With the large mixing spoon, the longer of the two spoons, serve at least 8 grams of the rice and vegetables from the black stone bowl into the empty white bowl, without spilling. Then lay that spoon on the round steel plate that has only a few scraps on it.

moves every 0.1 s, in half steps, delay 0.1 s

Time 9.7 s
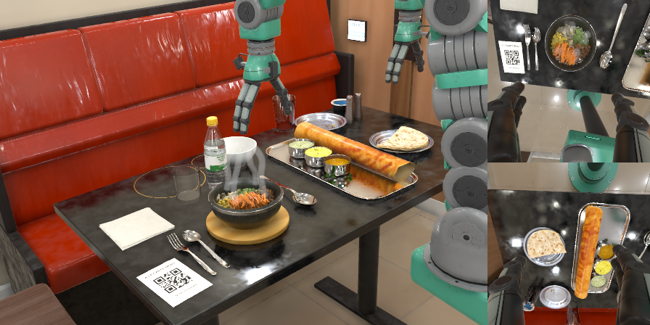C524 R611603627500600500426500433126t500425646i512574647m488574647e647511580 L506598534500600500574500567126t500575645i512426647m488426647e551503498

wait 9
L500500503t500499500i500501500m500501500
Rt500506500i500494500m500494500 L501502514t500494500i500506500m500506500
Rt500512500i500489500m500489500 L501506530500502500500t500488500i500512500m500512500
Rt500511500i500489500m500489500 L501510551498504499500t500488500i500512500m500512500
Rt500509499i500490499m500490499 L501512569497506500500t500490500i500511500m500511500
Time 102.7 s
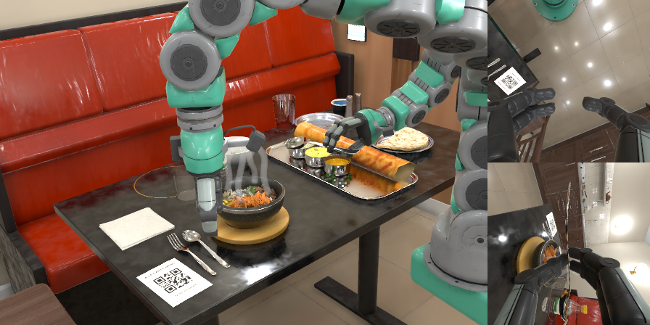C524 R548624544416523450476403494000t500492645i512506645m488506646e616550553 L483594413500600500508500400035t500527629i512474631m488474630e546518410

R505514412507482492500e493482468
R484516409503490497500e485496463
R474520408
R468522412500500500500
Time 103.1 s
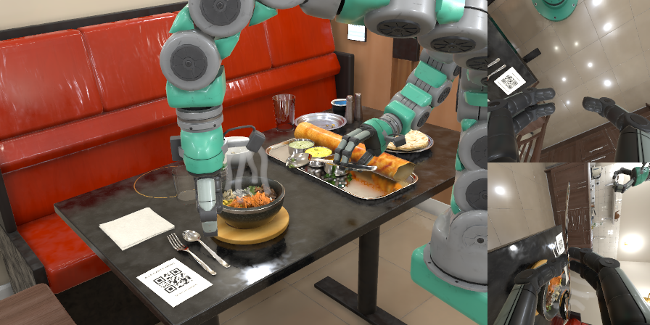C524 R549627527424529442473404488000t500492645i512506645m488506646e614548547 L483594413500600500508500400035t500527629i512474631m488474630e546518410

R459522416499508504500
R454522428496514507500
R465518451496514507500t500522488m500484492
R478510476499512504500e489516488
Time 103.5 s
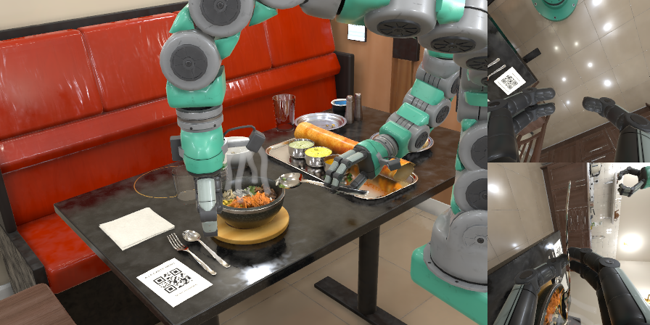C524 R541632509420526446475404491000t500492645i512506645m488506646e608552537 L483594413500600500508500400035t500527629i512474631m488474630e546518410

R484506488499510504500e497510513
R484504488499510504500i500478487e500514540
R484506488499508504500e504520556
R485508490499508504500e508532570
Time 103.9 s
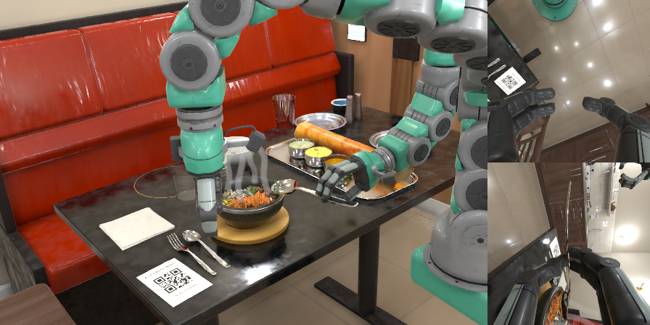C524 R536634504414522453478403495000t500492645i512505645m488506646e606557543 L483594413500600500508500400035t500527629i512474631m488474630e546518410

R486506488499508504500e515544577
R486506488499508504500e520554575
R484504488499506504500e525562569
R485504493499506504500e528568562
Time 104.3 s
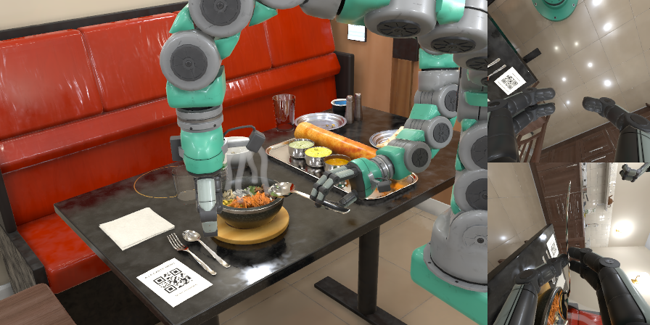C524 R533635502411518458481402497000t500492645i512505645m488506646e608565555 L483594413500600500508500400035t500527629i512474631m488474630e546518410

R487504491499506504500e520558535
R487504491499506504500e505542510
R487504491499506504500e494530495
R485504493499508504500e488522487
